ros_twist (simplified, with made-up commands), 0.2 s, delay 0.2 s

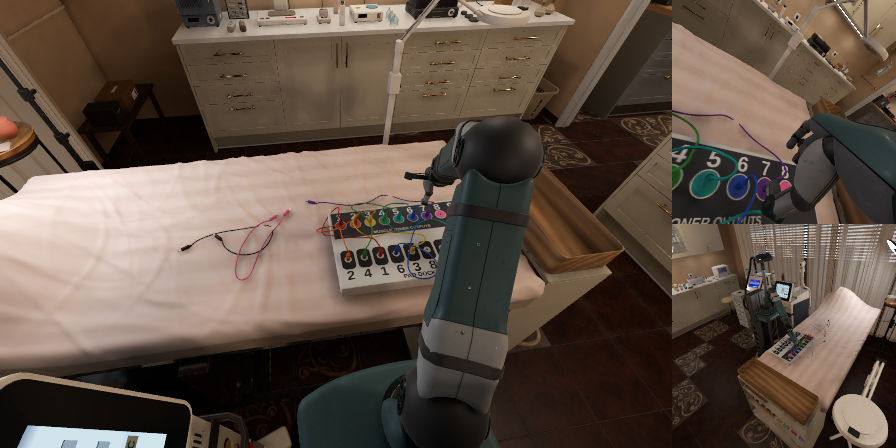R 636 -271 141, 3 4 -100, 86 -50 0, 35, tips 15 12 111, 15 82 112, 6 44 74. Base. Head -12 49. Camera 16 156 798, 64 -14 -75, -21 -98 0

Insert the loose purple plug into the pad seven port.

twist: {linear: {x: 0.097, y: 0.204, z: -0.001}, angular: {x: 0.15, y: -0.07, z: 0.12}}
gripper: {position: 0.036}
thumb: {thumb_x: 0.000, thumb_y: 0.000, thumb_z: 0.000}
index: {index_x: 0.000, index_y: 0.000, index_z: 0.000}
middle: {middle_x: 0.000, middle_y: 0.000, middle_z: 0.000}
cmd_vel: {linear: {x: 0.000, y: 0.000}, angular: {z: 0.00}}
head: {pan: 0.00, tilt: 0.00}
